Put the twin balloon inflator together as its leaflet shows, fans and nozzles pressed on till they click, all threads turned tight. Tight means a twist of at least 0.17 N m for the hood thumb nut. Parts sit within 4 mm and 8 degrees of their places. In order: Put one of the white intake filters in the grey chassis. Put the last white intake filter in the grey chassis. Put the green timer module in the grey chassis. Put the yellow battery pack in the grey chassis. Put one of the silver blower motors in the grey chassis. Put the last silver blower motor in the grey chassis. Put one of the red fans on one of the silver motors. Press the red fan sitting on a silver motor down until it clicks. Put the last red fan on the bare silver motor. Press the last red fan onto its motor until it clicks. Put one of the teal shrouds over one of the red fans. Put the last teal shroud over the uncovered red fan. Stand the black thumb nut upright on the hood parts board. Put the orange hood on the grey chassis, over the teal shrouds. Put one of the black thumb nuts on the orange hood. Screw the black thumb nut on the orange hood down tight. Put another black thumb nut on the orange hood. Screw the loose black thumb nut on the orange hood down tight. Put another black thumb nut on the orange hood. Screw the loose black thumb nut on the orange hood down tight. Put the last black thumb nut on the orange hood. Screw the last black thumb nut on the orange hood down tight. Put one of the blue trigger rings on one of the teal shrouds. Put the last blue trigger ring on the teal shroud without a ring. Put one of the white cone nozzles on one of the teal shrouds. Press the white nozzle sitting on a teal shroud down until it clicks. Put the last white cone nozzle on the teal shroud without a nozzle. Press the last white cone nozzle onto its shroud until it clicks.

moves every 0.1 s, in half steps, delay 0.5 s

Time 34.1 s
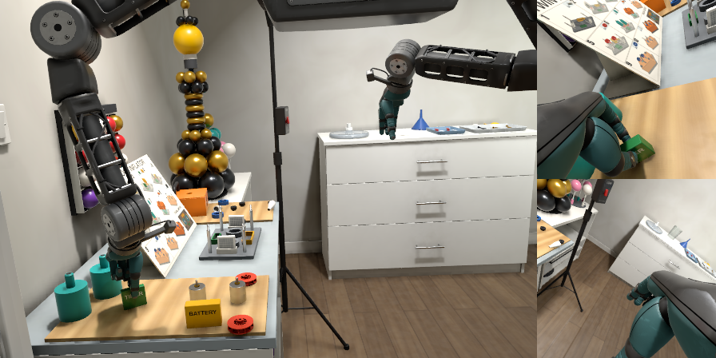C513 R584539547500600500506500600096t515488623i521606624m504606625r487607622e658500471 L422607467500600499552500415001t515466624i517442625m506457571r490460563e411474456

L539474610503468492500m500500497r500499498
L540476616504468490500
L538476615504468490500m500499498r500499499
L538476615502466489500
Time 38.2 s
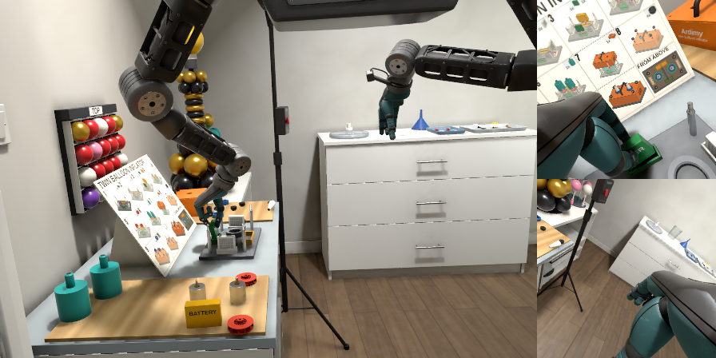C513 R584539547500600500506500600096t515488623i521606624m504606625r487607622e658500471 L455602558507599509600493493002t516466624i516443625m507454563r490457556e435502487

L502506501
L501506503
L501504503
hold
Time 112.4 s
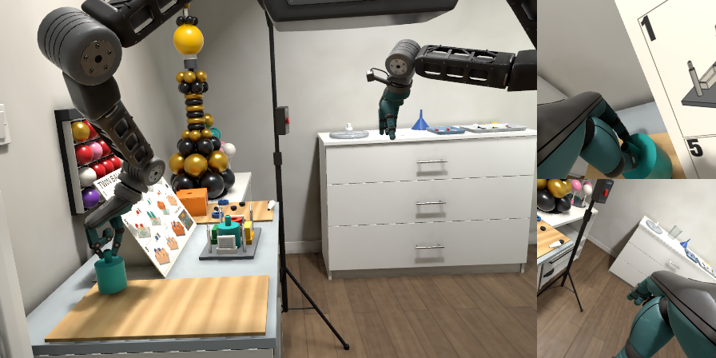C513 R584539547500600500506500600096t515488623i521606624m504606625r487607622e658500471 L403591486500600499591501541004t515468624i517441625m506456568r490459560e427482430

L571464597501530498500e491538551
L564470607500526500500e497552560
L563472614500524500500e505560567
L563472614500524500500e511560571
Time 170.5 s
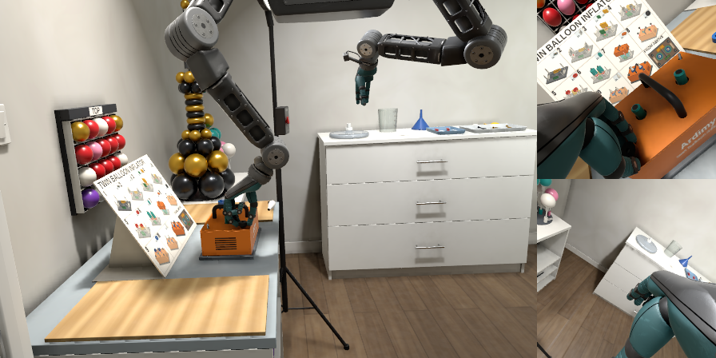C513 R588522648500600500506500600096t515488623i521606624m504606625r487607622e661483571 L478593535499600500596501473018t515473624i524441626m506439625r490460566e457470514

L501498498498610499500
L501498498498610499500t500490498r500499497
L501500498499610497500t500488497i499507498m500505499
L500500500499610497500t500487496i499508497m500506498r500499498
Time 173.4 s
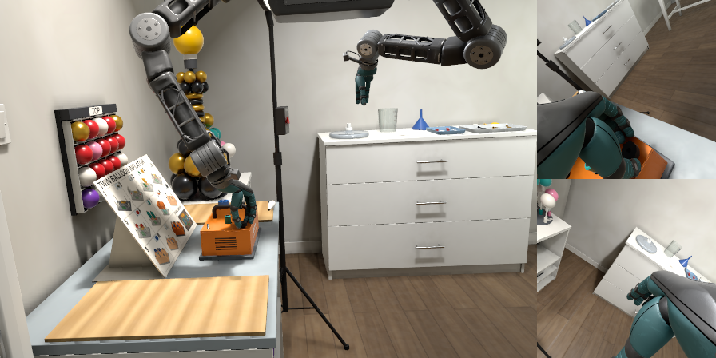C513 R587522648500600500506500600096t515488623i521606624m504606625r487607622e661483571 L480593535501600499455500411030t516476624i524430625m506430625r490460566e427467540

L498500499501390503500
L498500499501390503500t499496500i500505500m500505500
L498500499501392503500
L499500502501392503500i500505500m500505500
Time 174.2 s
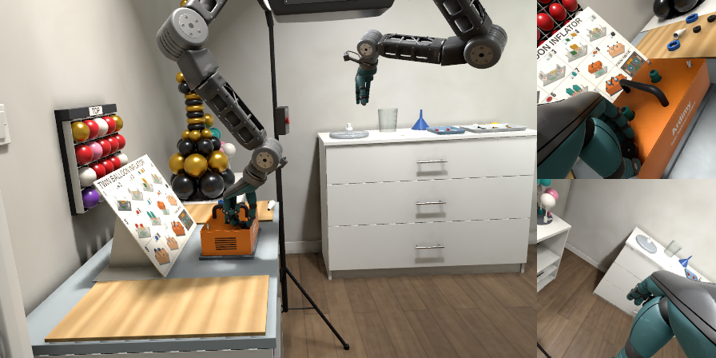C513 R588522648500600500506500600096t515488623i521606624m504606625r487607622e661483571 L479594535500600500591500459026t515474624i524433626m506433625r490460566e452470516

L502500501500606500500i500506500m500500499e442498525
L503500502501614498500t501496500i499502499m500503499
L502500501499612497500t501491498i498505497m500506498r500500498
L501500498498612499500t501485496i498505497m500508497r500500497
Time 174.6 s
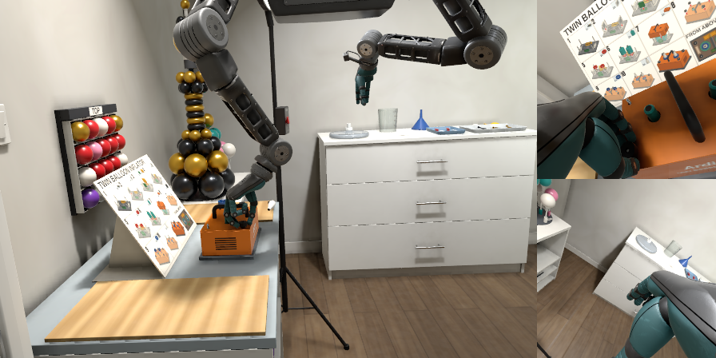C513 R587522648500600500506500600096t515488623i521606624m504606625r487607622e661483571 L478593535500600500596500527021t514474624i524439626m506437626r490460566e464471511

L503500499501612498500t500490498i499505498m500505498
L503500499501612498500t499490497m500506498r500500497
L503500499498610499500t499489497i499506498r500500497
L501500498498610499500t499487497i499507498m500507498
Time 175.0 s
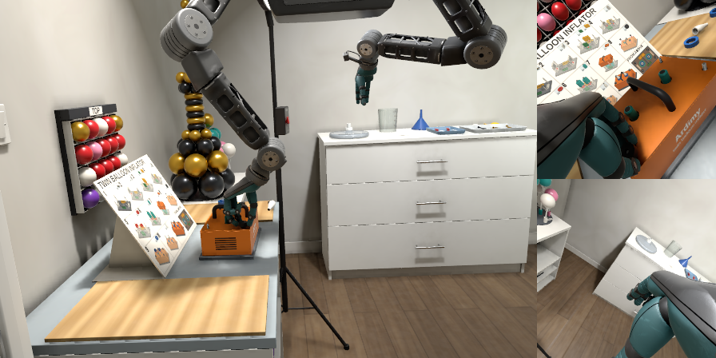C513 R588522648500600500506500600096t515488623i521606624m504606625r487607622e661483571 L479593535500600500589500454018t515474624i524442626m506439625r490460566e455470515

L501500498499612497500t498487497m500507497r500500497
L501500498499612497500t498489497i499506498
L500500500498610499500t498487497r500499497
L500500500498610499500
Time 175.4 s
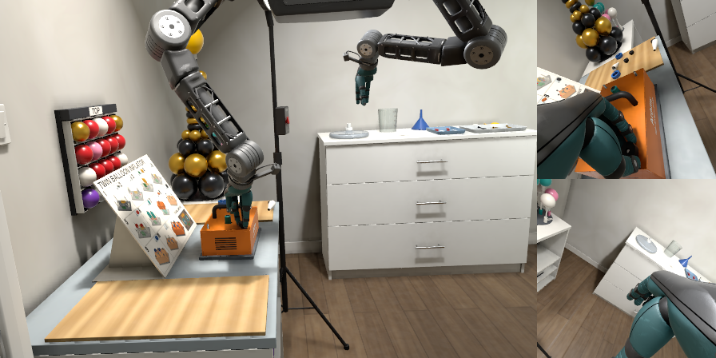C513 R587522648500600500506500600096t515488623i521606624m504606625r487607622e661483571 L479594535499600500526500403016t516472624i524442625m506440625r490460562e442469523

L498500499498610499500r500499498
L498500499498604499500r500499499
L499500502498566499500
Lm499508497r500499499
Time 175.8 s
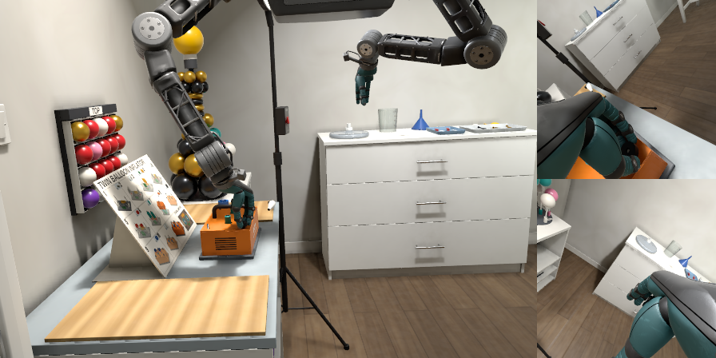C513 R588522648500600500506500600096t515488623i521606624m504606625r487607622e661483571 L480594535499600500446500416016t516472624i524443625m506440625r490460559e429468537

hold
hold
Lt498493498i499504499m500506498r500499500
Lt499498499i500501499m500502499r500500501
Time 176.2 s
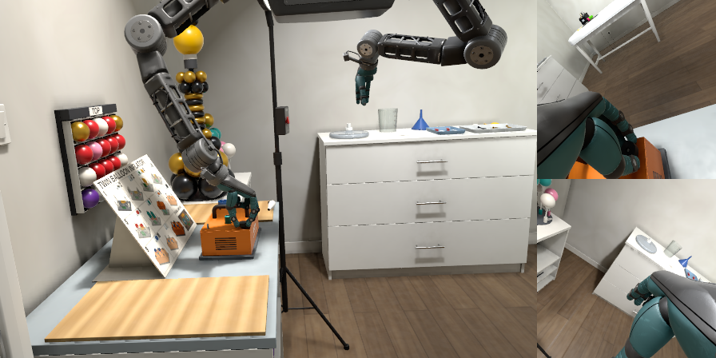C513 R588522648500600500506500600096t515488623i521606624m504606625r487607622e661483571 L480594534499600501403499476016t516471624i524442625m507439625r490458557e421466552

L499500502t500501500i500499500m500499500
Lt500503500i500497500m500496500r500501500
Lt500505500i500495500m500495500
Lt500506500i500489500m500492500r500501504
Lt500501500i499489499m500495500r500501505
Li499494500r500500506
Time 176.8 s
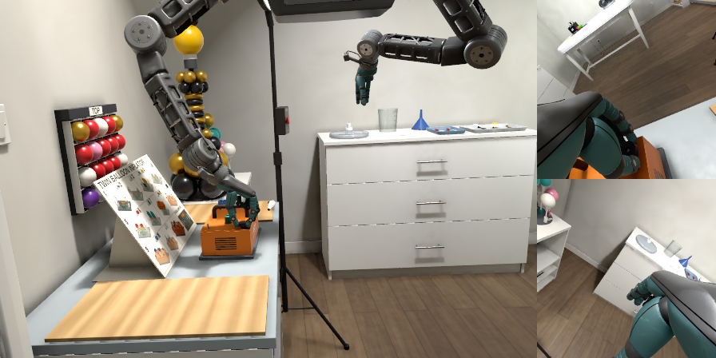C513 R588522648500600500506500600096t515488623i521606624m504606625r487607622e661483571 L480594534500600500402500480017t515472624i525442626m506439625r490457556e420466555

L500500500500492500500i499500500r500501505
L502500501500454500500r500501504
L502500501500410500500r500501503
L501500498500388500500
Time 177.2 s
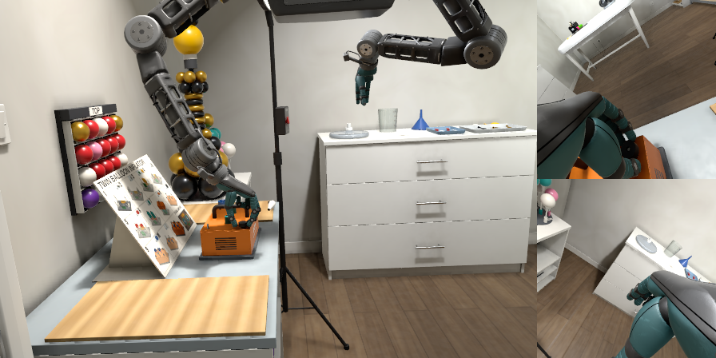C513 R588522648500600500506500600096t515488623i521606624m504606625r487607622e661483571 L480594535500600500402500480028t515477624i525436625m506433625r490458557e420466555

L500500500502384501500
L499500502501384503500e553508417
L500500500501382503500
L498500499501382503500
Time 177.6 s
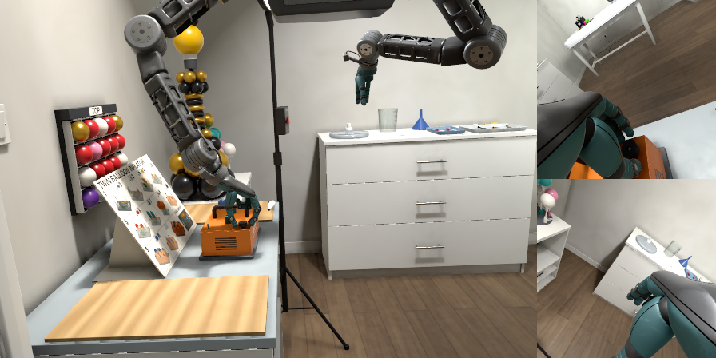C513 R587522648500600500506500600096t515488623i521606624m504606625r487607622e661483571 L480594535500600500406500466031t515476624i524430625m506431625r490460564e421466552

L499500502502384501500
L499500502501384503500
L500500500501382503500
L501500498501382503500
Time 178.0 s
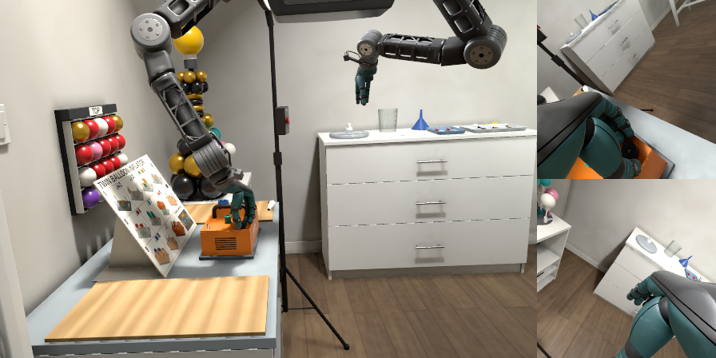C513 R588522648500600500506500600096t515488623i521606624m504606625r487607622e661483571 L480594535500600499461499408030t515476624i524431625m506431625r490460566e429468537

L498500499501382503500
L498500499501384503500
L500498500501384503500t500495500i500505500m500505500e561506475
L500498500499384502500
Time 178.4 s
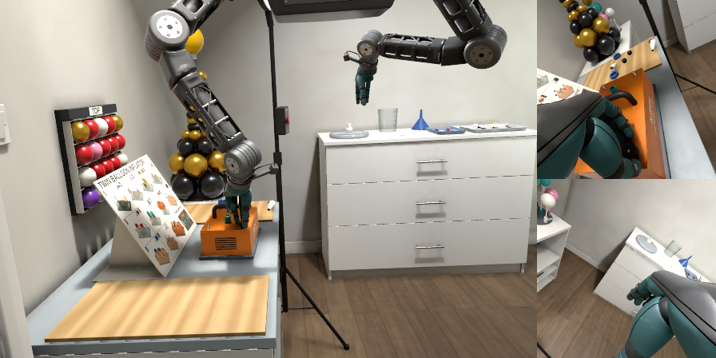C513 R587522648500600500506500600096t515488623i521606624m504606625r487607622e661483571 L479594535500600499544499410030t515476624i524431625m506431625r490460566e442469523

L500500500500394500500i500505500m500505500
L501500498500434500500t500501500i500505500m501505500
L498500499499476502500t500501500i500505500m501505500
L497500501i500505500m500505500
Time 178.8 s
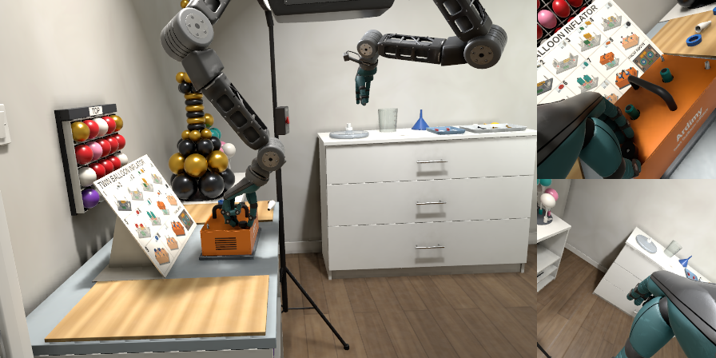C513 R588522648500600500506500600096t515488623i521606624m504606625r487607622e661483571 L478594535500600500597500475030t515476624i524431625m506431625r490460566e457470514

Li500506500m500501500
Lt501496499i500501499m500502499
Lt501490498i499503498m500504498r500500499
Lt501488497i499504498m499505497r500500497
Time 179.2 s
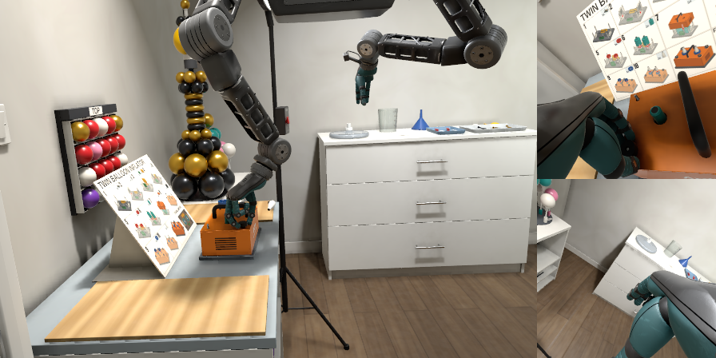C513 R588522648500600500506500600096t515488623i521606624m504606625r487607622e661483571 L479594535500600500589500545021t515473624i524437625m506436625r490460566e468471510

hold
L500500500500504500500t501488497i499507498m500507497r500500497
L500500500500530500500t502482495i498510497m500510496r500500497
L499500502500558500500e465498511
L501500503501572498500t502481495r500500497
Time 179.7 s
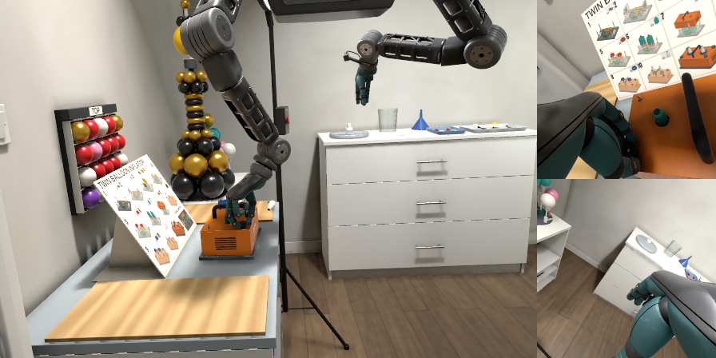C513 R588522648500600500506500600096t515488623i521606624m504606625r487607622e661483571 L478594534500600499589501546019t515473624i524440625m507439626r490460566e468471510

L501500503501576498500t501481494i498510496
L501500503500576500500t501480494r500499497
L501500503500574500500i498511496
L501500503501574498500t501479493e454500523
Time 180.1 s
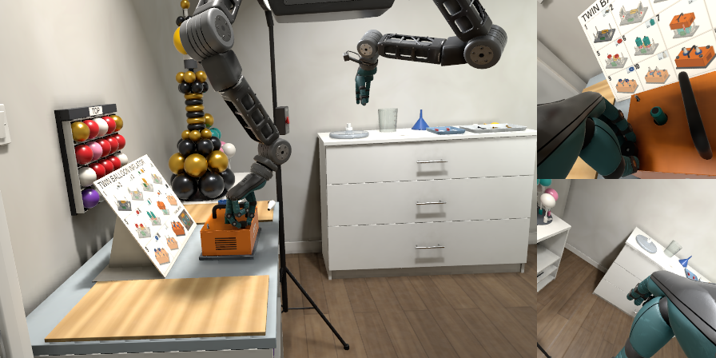C513 R588522648500600500506500600096t515488623i521606624m504606625r487607622e661483571 L478594534500600499593501538017t515472624i524440625m506440625r490460562e467471511

L501498503499574497500m499510496r500499499
L501498503498574499500t501478493
L502500501500574500500t502476492i498513495m500511495r500499499
L502500501501574498500r499499499
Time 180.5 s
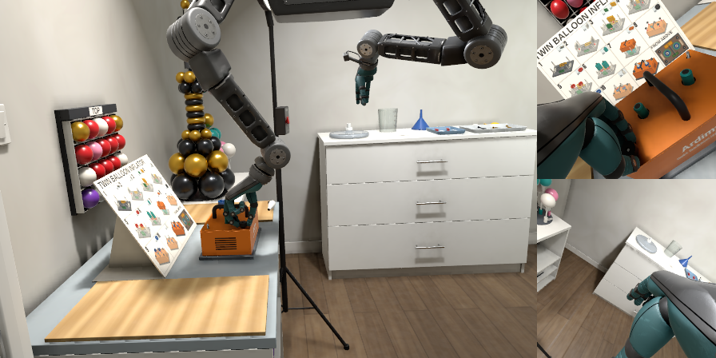C513 R587522648500600500506500600096t515488623i521606624m504606625r487607622e661483571 L479594535499600500599500484016t515472624i524440625m506440625r490460558e459470514

L502498501501574498500t501474491m500512495
L502500501500574500500
L502500501498574499500
L502498501498574499500
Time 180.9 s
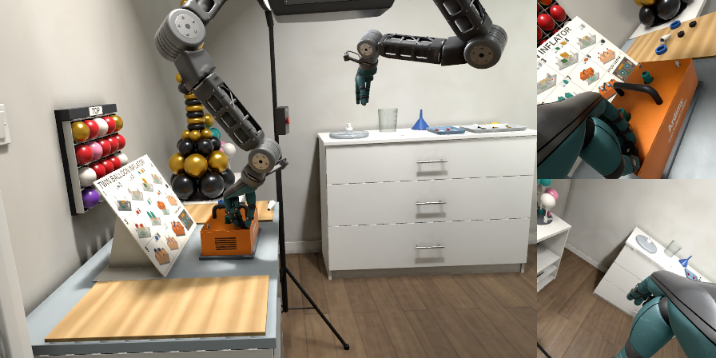C513 R588522648500600500506500600096t515488623i521606624m504606625r487607622e661483571 L479594535500600499576500435016t515472624i524441625m505441625r490458557e449470518

L502498501499574497500
L502500501499574497500
L500500500499574497500
L503498499500574500500
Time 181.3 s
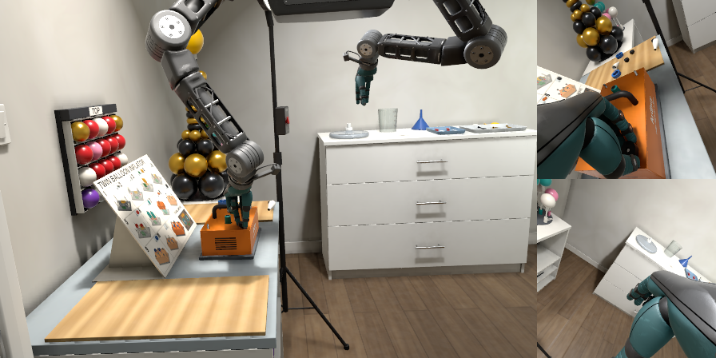C513 R587522648500600500506500600096t515488623i521606624m504606625r487607622e661483571 L479594535499600500530500405015t516471624i524441625m506441625r489457556e441469525

L503498499500576500500t498474490
L501500498498576499500
L501500498498570499500t495474490m500510495
L501498498498544499500
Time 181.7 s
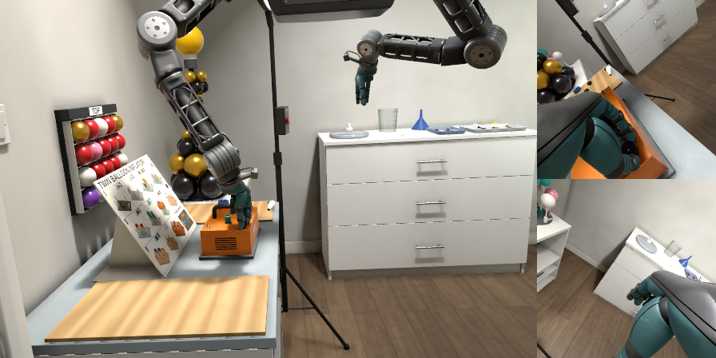C513 R587522648500600500506500600096t515488623i521606624m504606625r487607622e661483571 L479594535500600500475500403015t517471624i524442625m506441625r489457556e432468533

Lt493475491i497514495
hold
Lt492475490
L502500497500502500500
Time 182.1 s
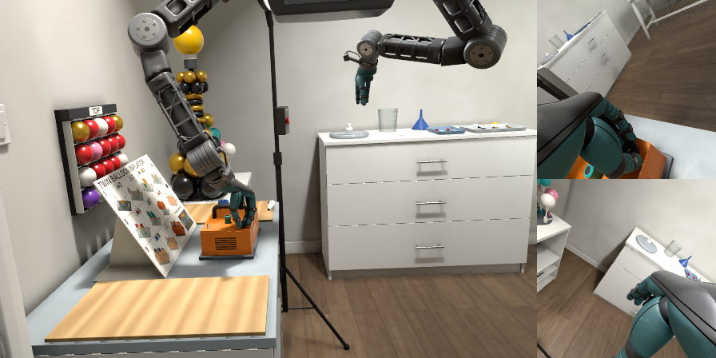C513 R587522648500600500506500600096t515488623i521606624m504606625r487607622e661483571 L480594535499600500427499431014t520471624i524441625m505442625r489457556e425467544

L502500497500510500500t491476490
L502498497500518500500
L501500498498524499500t490476490m501509495
L502500497498524499500
L502498497500524500500
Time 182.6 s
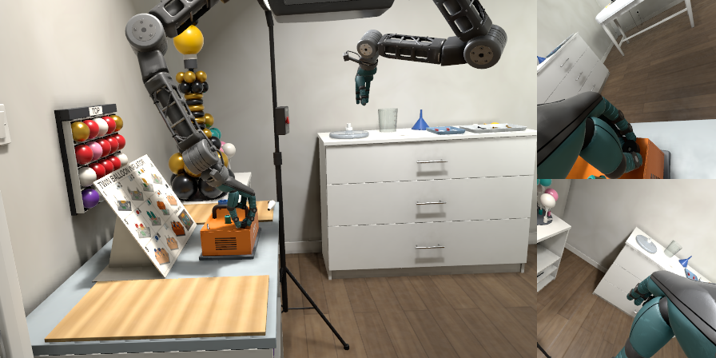C513 R587522648500600500506500600096t515488623i521606624m504606625r487607622e661483571 L480594535499600500416499446014t520470624i524440625m505443625r489457556e423466548

L502500497500524500500
L502500497498520499500t490475490m500508496
L502498497498514499500
L501500498500498500500
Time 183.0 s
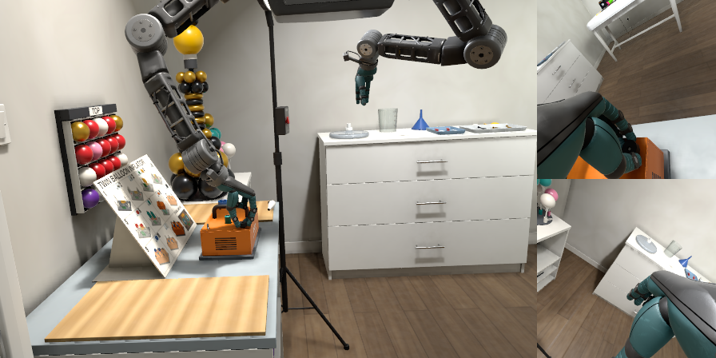C513 R587522648500600500506500600096t515488623i521606624m504606625r487607622e661483571 L480594535500600500410500456014t519471624i524440625m505443625r489457556e422466550

hold
hold
L501500498500502500500
hold
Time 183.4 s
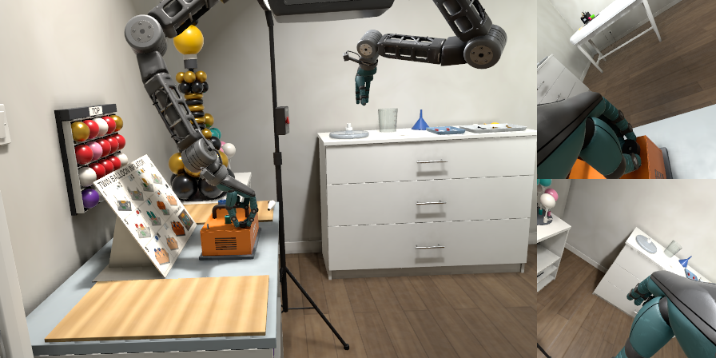C513 R587522648500600500506500600096t515488623i521606624m504606625r487607622e661483571 L480594535500600500405500470014t518471624i524440626m506443624r489457556e421466553

Lt493479493i498513495m500507497
Lt496491498i499505499m500503499
Lt500501500i500499500m500499500
Lt500502500i499497500m500497500
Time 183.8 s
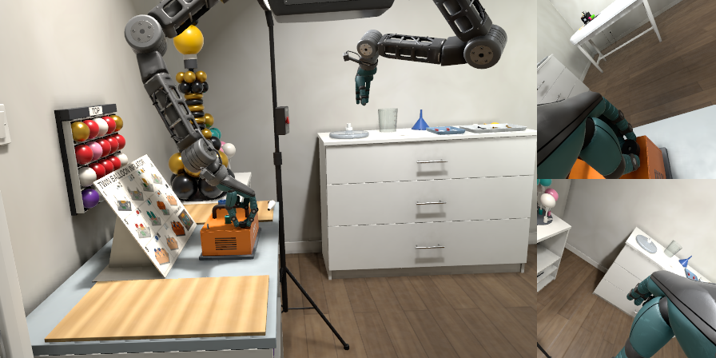C513 R587522648500600500506500600096t515488623i521606624m504606625r487607622e661483571 L480594535500600500405500469015t516471624i524440626m506442625r489457556e421466553

L501500498t499504500i500495500m500495500
Lt498507500i500490500m500488500r500501504
Li500492500m501488500r501502506
Lt499501500m501493500r501503507
Li500499500m501499500r500501505
Lr500500504
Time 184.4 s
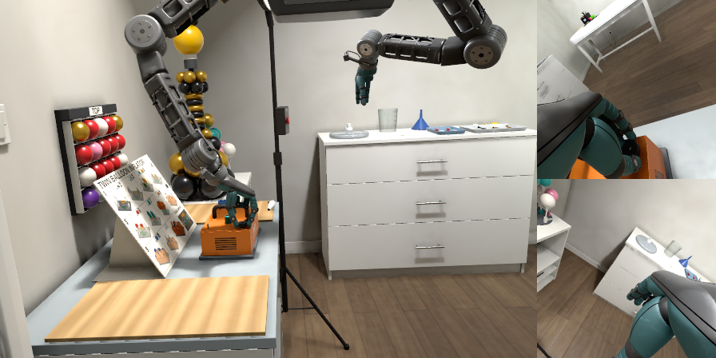C513 R587522648500600500506500600096t515488623i521606624m504606625r487607622e661483571 L480594535500600500405500469019t517473624i524438626m505441625r489457556e421466553

L499498502t500501500i500498500m500498500
L499486502t500502500m500498500
L500470500r500500501
L498446499
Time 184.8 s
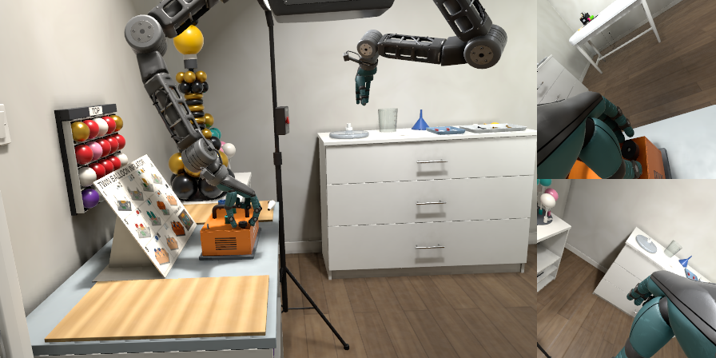C513 R588522648500600500506500600096t515488623i521606624m504606625r487607622e661483571 L480594535500600500405500470035t515479624i524429626m506428625r490459562e421466553

L499424502
L497422512500494500500
L497436531500484500500
L491470566500466500500
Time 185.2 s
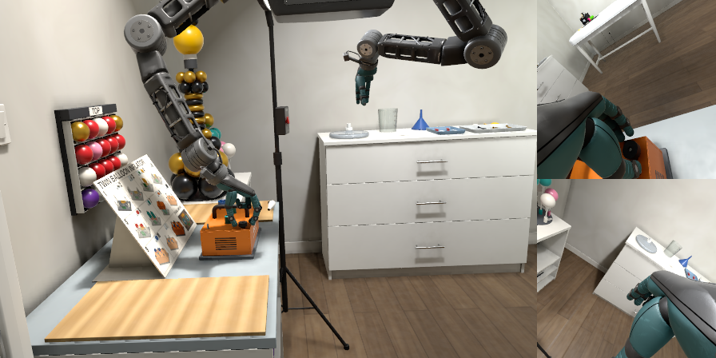C513 R588522648500600500506500600096t515488623i521606624m504606625r487607622e661483571 L480593535500600500405500470035t515478624i524428626m507428625r490460565e420465553

L484504599502448501500
L481524619502436501500
L480532625500432500500
L479534626502432501500
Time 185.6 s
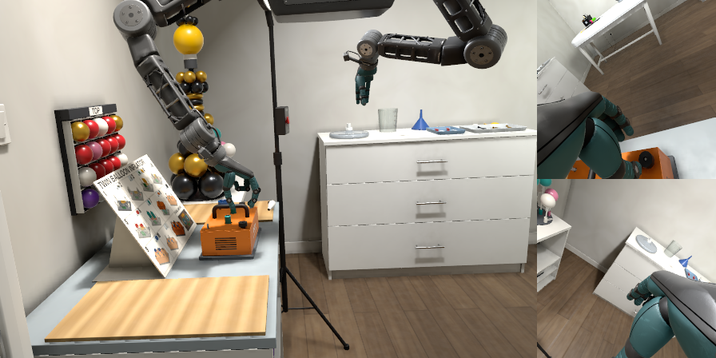C513 R587522648500600500506500600096t515488623i521606624m504606625r487607622e661483571 L479579536500600500405499468037t515479624i524427626m507427625r490460566e414454554

L478534628502432501500
L479532626502430501500
L478532628502430501500
L479534626502432501500
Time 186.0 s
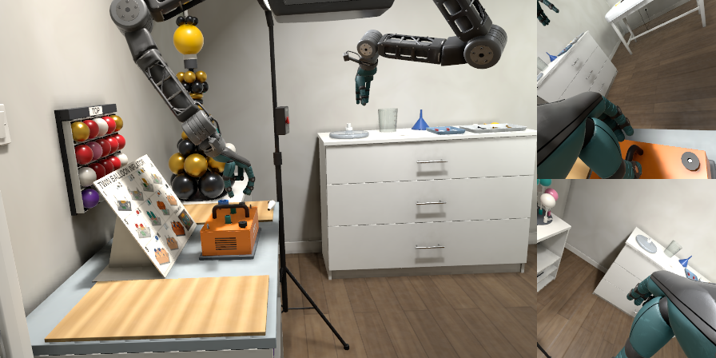C513 R588522648500600500506500600096t515488623i521606624m504606625r487607622e661483571 L477577555499600500422499438037t515479624i524427626m507427625r490460566e412452557

L480534625502432501500
L479532626502432501500
L479532626500432500500
L479532626499432502500e558570532
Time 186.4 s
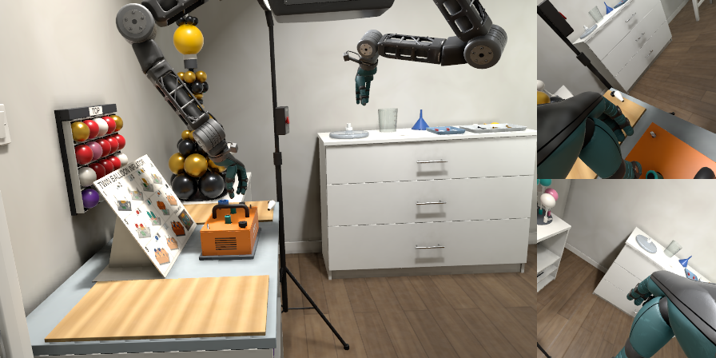C513 R587522648500600500506500600096t515488623i521606624m504606625r487607622e661483571 L472584582500600500462500407037t515479624i524427626m507427625r490460566e415458556

L480534625501432503500e567574543
L482540610502440501500e574570547
L486548586500452500500
L490546553499470502500
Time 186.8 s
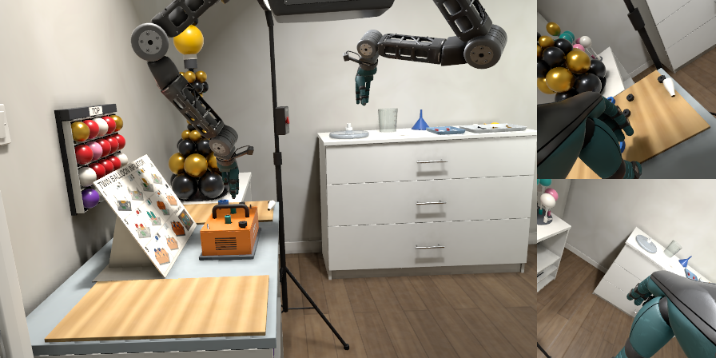C513 R588522648500600500506500600096t515488623i521606624m504606625r487607622e661483571 L467591609500600500512500401037t515479624i524427626m507427625r490460566e423470556

L498540522
L498524503502498501500
L498510499
hold
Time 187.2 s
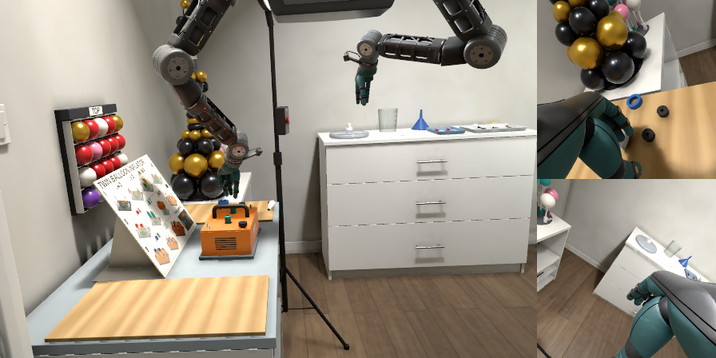C513 R588522648500600500506500600096t515488623i521606624m504606625r487607622e661483571 L463599635500600500557500418037t515479624i524427626m507427625r490460566e437485564

hold
L502510504
L504520509500498500500t500495500i500506500m500505500
L507526512
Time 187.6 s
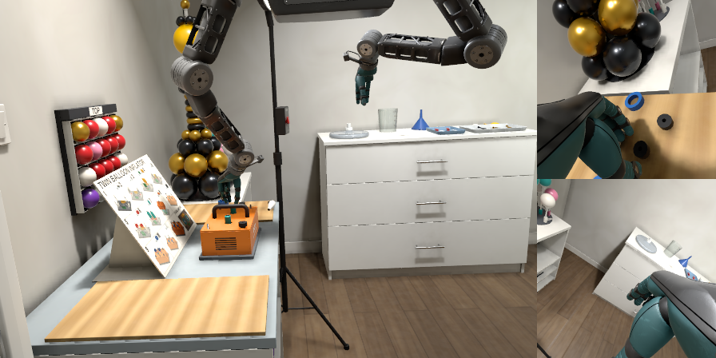C513 R588522648500600500506500600096t515488623i521606624m504606625r487607622e661483571 L462607642500600500568500427037t515479624i524427626m507427625r490460566e447492570

L506524509t500495500i500507500
L504514505t500496500i500507499m500505500
Lt500496500i500507499
Lt500496500i500506500m500505500
